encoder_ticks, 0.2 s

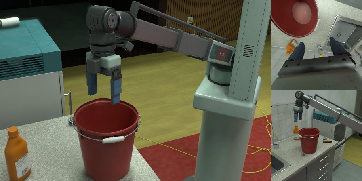R joints -77 113 240 261 4 -109 6, 249 915 367, -5 9 -99, -95 29 8, 85. Camera -193 1698 863, 35 -81 -47, -91 -41 2
1174,3339,240,261,2096,811,2112,85

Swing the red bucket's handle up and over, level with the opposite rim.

1169,3331,233,253,2109,828,1933,85
